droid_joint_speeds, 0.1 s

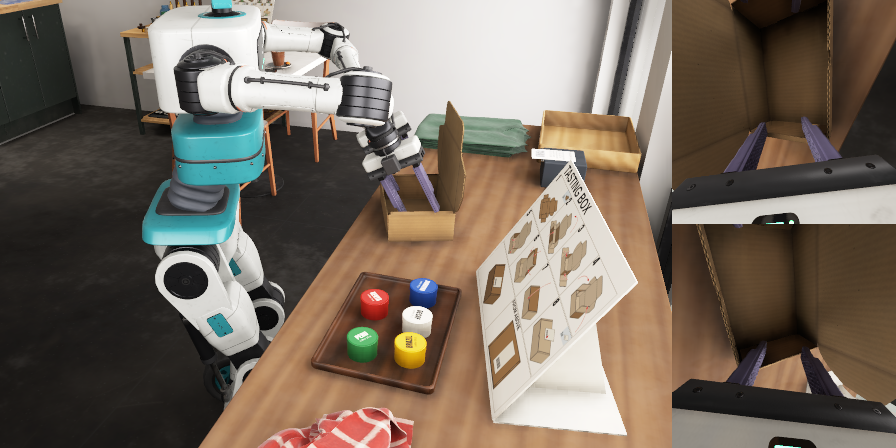R joints 92 28 -112 112 55 -76 22, 490 -124 71, 45 -12 -89, 84 -29 46, 64. L joints 81 30 -102 112 48 -72 1, 498 73 66, 47 -8 -88, -88 -2 -47, 64. Torso joints 361. Base. Camera 224 -1336 685, 5 88 -47, 100 -7 -1

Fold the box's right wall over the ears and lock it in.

[0.02, -0.10, -0.08, -0.09, 0.06, -0.02, -0.22, 0.50, 0.01, 0.00, 0.01, -0.01, 0.03, -0.01, -0.02, 0.50, -0.009, 0.000, 0.000, 0.00]
